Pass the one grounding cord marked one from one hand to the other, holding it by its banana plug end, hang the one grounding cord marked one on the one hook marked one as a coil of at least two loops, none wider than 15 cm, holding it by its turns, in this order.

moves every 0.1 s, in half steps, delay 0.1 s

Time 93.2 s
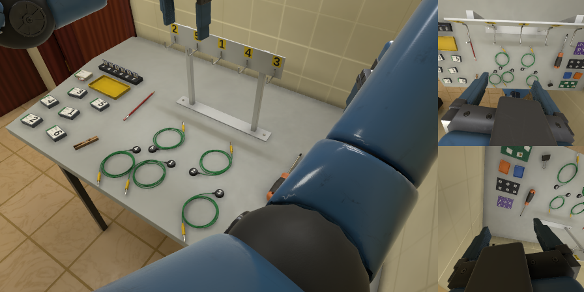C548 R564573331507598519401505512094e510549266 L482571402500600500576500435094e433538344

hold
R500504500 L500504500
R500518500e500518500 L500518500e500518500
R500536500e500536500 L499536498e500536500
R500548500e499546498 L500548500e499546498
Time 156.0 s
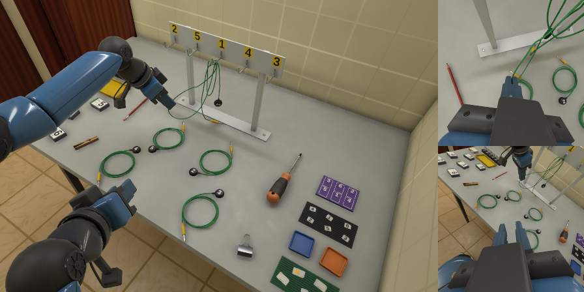C548 R455614327505554584587457523022e470590200 L466634414542586527554500416002e404581327

hold
hold
hold
L500502500
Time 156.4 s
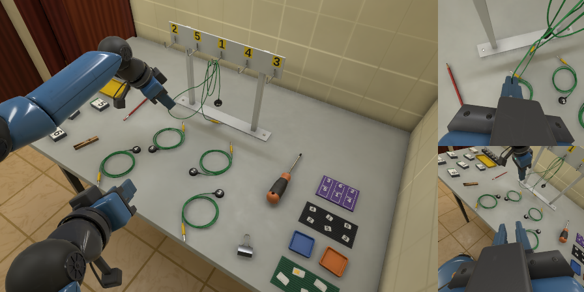C548 R455614327505554584587457523022e470590200 L466634414542586527554500416002e404581327

hold
hold
hold
L498500501
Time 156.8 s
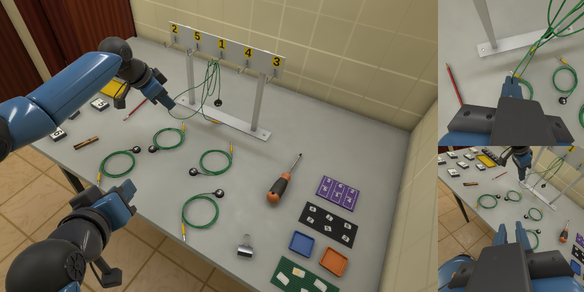C548 R455614327505554584587457523022e470590200 L466634414542586527554500416002e404581327

L494502501
L487506500
L482508501
L480508502
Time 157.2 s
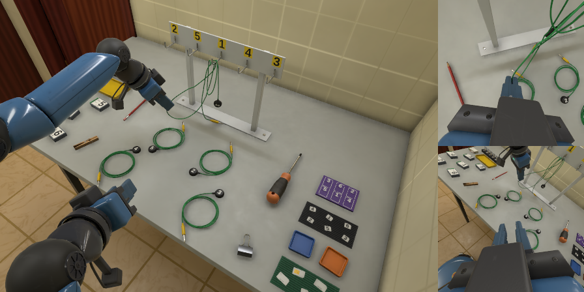C548 R455614327505554584587457523022e470590200 L463636414542586527554500416002e403581327

L480508502
L482508501
L480510502499500503500
L478510501
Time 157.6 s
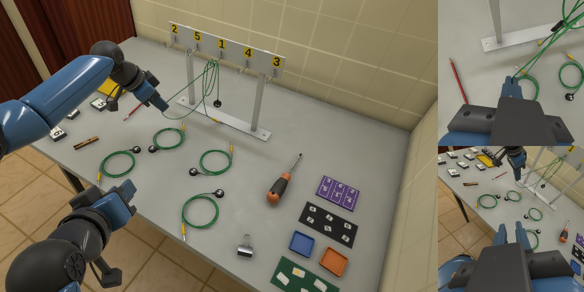C548 R455614327505554584587457523022e470590200 L459638415542587527554500416002e402582326

L478510501
L480510502
L480510502
L480508502
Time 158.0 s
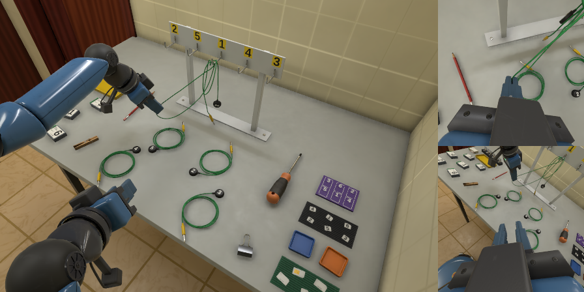C548 R455614327505554584587457523022e470590200 L455640415542587527554500416002e400582326

L480508502
L482508501
L482508501
L485506501
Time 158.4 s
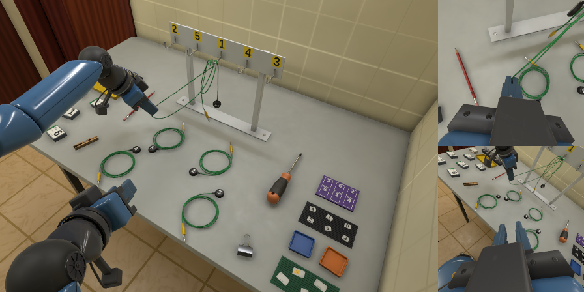C548 R455614327505554584587457523022e470590200 L451642415542587527554500416002e398583325

L489504501
L496502500
hold
hold
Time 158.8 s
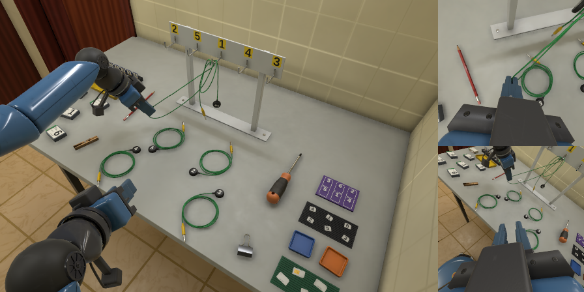C548 R455614327505554584587457523022e470590200 L449642415542587527554500416002e398583325

hold
hold
hold
hold
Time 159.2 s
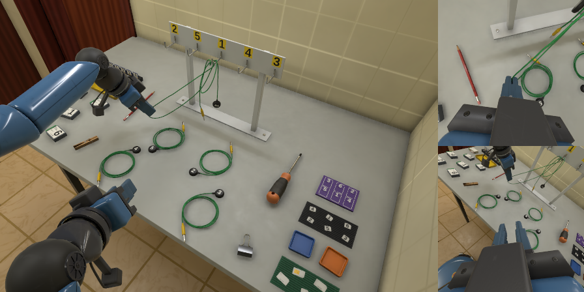C548 R455614327505554584587457523022e470590200 L449642415542587527554500416002e398583325

L504494498497496499500
L508486493495490498500
L515476490492484498500
L523466488491478496500
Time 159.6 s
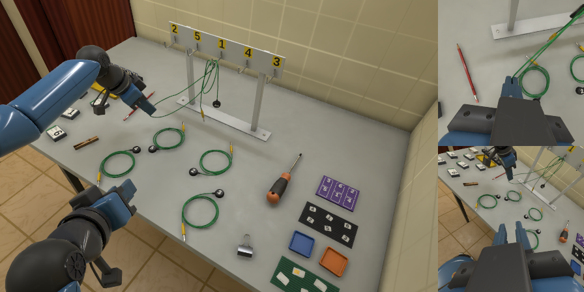C548 R455614327505554584587457523022e470590200 L451639414541587527560497420002e398583324

L528456485489472497500
L533452482486470496500
L533452482484468495500
L533450482484468495500
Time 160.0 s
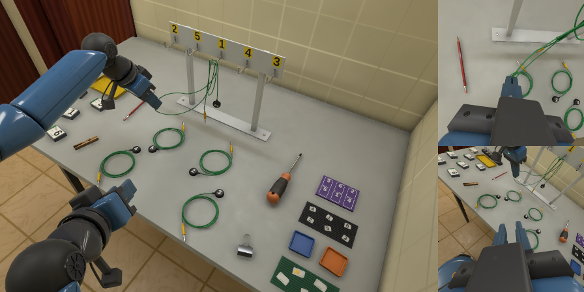C548 R455614327505554584587457523022e470590200 L458629410537589527576488436002e401583323

L533452482484468495500
L533452482484466495500
L535452485484464495500
L536452487481460494500
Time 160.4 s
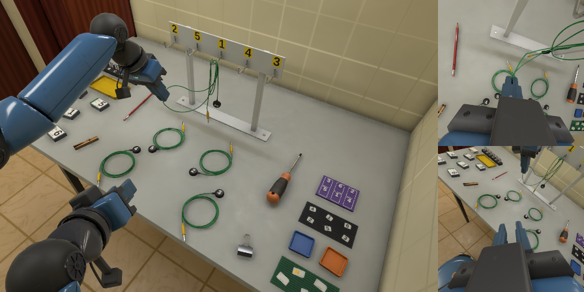C548 R455614327505554584587457523022e470590200 L465619407533591525589478460002e406581324

L536456487481460494500
L537458489481460494500
L538458491478458494500
L538456491478456494500
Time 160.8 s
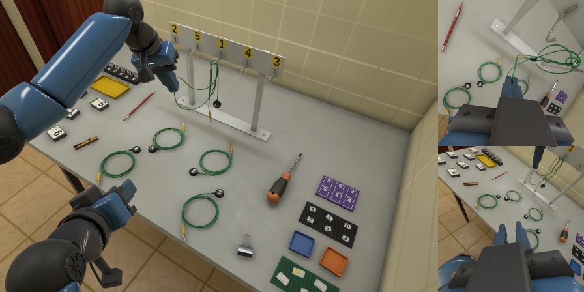C548 R455614327505554584587457523022e470590200 L474609404530593521595471494002e412577329

L538456491478456494500
L538456491478454494500
L537458496478454494500
L534462504478454494500
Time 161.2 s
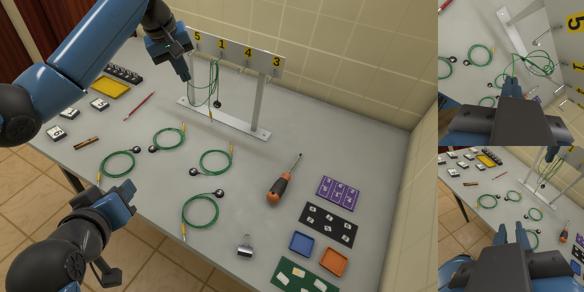C548 R455614327505554584587457523022e470590200 L482600402528595516589468532002e420571334

L533466510478454494500
L532470512478454494500
L527474512480456493500
L525476512483462493500
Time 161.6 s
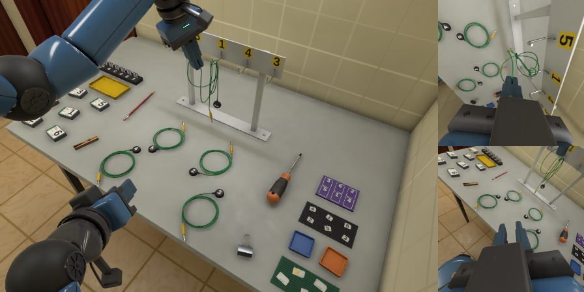C548 R455614327505554584587457523022e470590200 L488594405528596510574472562002e424565339

L518482508488472495500
L512488505494484497500
L505496502497492499500
L500498500
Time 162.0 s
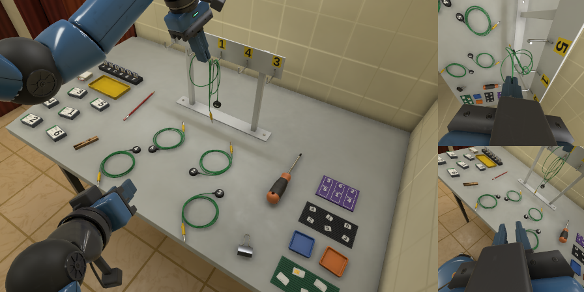C548 R455614327505554584587457523022e470590200 L492591406529595508560476576002e428559342

hold
hold
hold
hold
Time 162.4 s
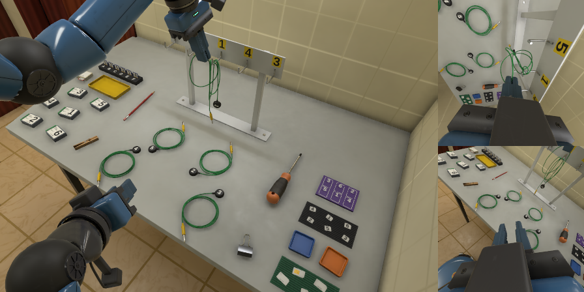C548 R455614327505554584587457523022e470590200 L492591406529596508560476576002e428559342

hold
hold
L502498504
L505498509
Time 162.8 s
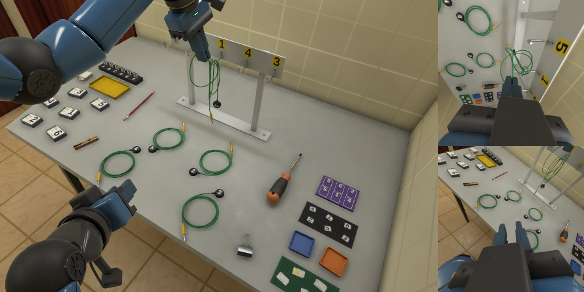C548 R455614327505554584587457523022e470590200 L492591406529596508560476576002e427560342

L510500518
L513500525
L515500528
L515500528
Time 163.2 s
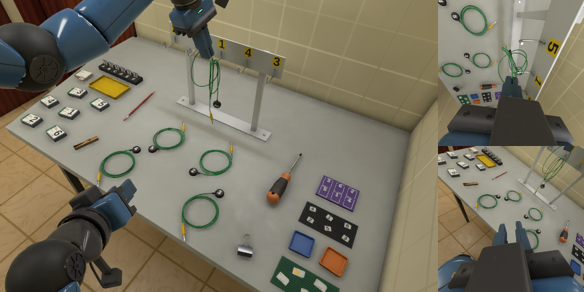C548 R455614327505554584587457523022e470590200 L494591411528596508560476576002e429556345

L517498527
L514498526
L511504524
L509510520
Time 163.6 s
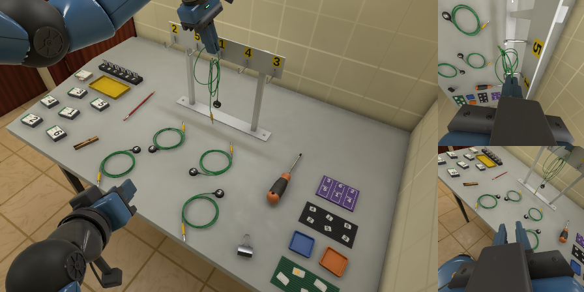C548 R455614327505554584587457523022e470590200 L498591417528596508560476576002e432546350

L504514516
L500514509
L498514505
L499514503
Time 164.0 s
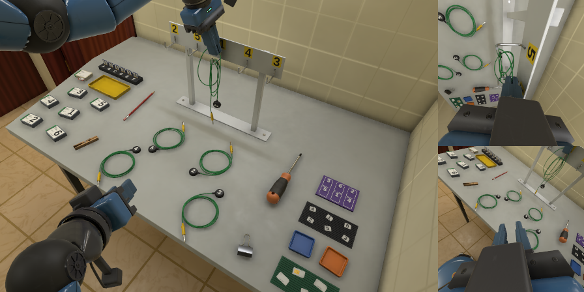C548 R455614327505554584587457523022e470590200 L498595420528596508560476576002e433543352

L498512501
L499510498
L500508500
L500504500500500500510
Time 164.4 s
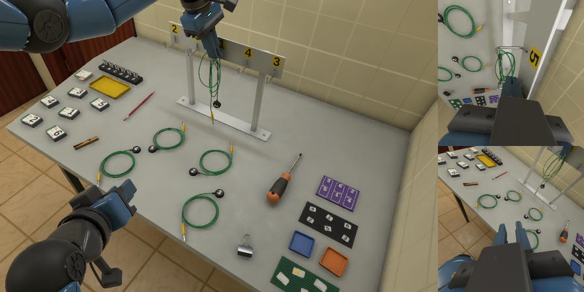C548 R455614327505554584587457523022e470590200 L498597420528596508560476576002e433543352

L500500500500500500507
hold
hold
hold
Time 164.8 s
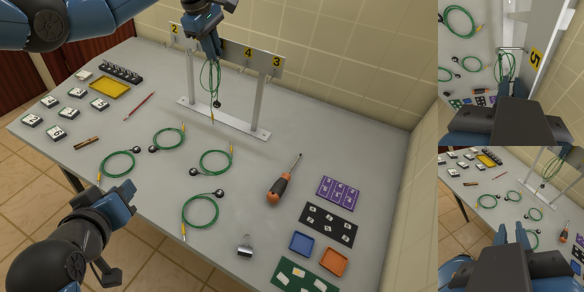C548 R455614327505554584587457523022e470590200 L498597420528596508560476576012e433543352

hold
hold
hold
hold
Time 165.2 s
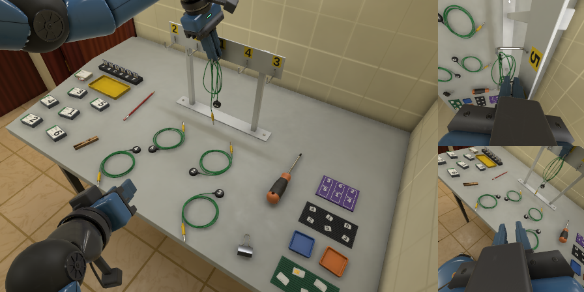C548 R455614327505554584587457523022e470590200 L498597420528596508560476576007e433543352

hold
hold
hold
hold
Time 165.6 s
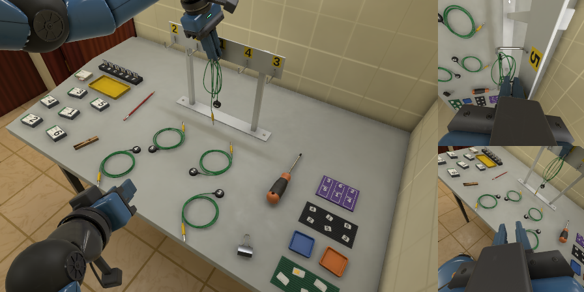C548 R455614327505554584587457523022e470590200 L498597420528596508560476576007e433543352

hold
hold
hold
L497496499
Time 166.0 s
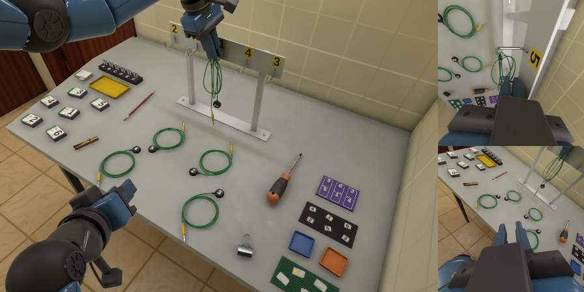C548 R455614327505554584587457523022e470590200 L498597420528596508560476576007e433543352

L497494499
L499490498
L498484496500500500512
L497478495
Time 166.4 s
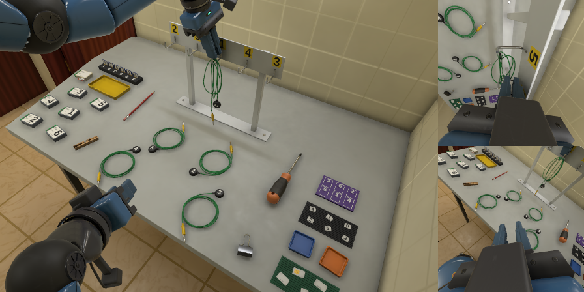C548 R455614327505554584587457523022e470590200 L498595419529596508560476576007e433544351

L497474495
L495468491
L491464484
L482464471503504501500
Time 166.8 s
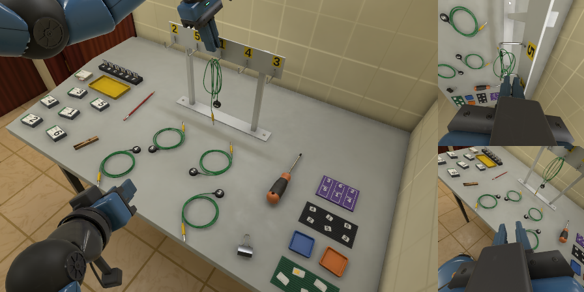C548 R455614327505554584587457523022e470590200 L497588417529595508560476576007e432546350

L472470456506510503540
L467480447515522506540
L466488446523532508530
L464492447528540510500
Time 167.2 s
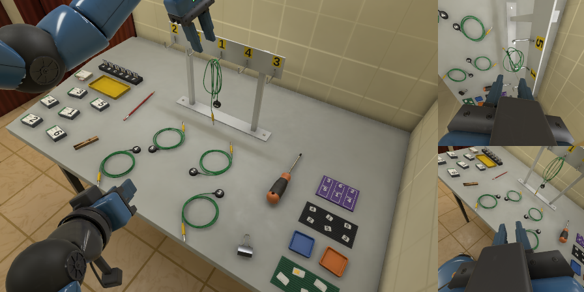C548 R455614327505554584587457523022e470590200 L490583407527595515571470563049e428560342

L465494448531542511500
L471496459524534510500
L481498474515522508500
L492500489507512505500
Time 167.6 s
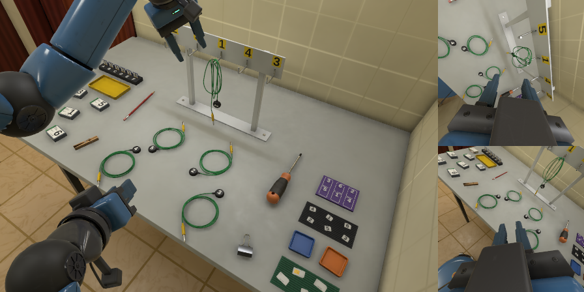C548 R455614327505554584587457523022e470590200 L484582399526593525585466539050e424568334

hold
L500500500500500500500
hold
hold
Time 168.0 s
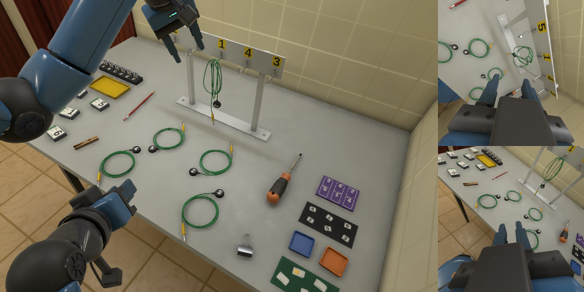C548 R455614327505554584587457523022e470590200 L483582398526593526587466536050e423570332

hold
hold
hold
hold
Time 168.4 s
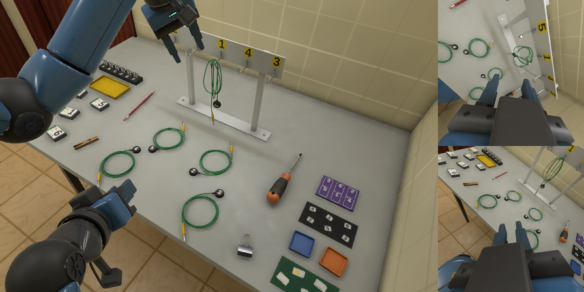C548 R455614327505554584587457523022e470590200 L483582398526593526587466536050e423570332

hold
hold
hold
hold
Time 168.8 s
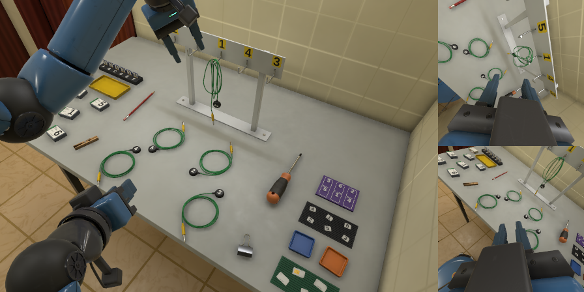C548 R455614327505554584587457523022e470590200 L483582398526593526587466536050e423570332

hold
hold
hold
hold
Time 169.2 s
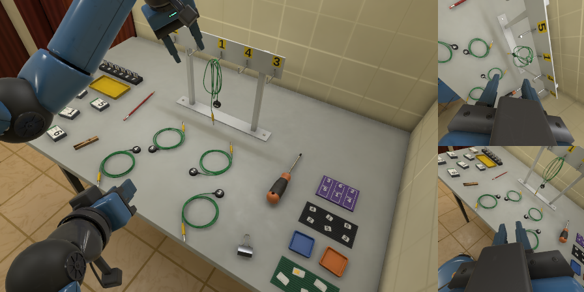C548 R455614327505554584587457523022e470590200 L483582398526593526587466536050e423570332

done
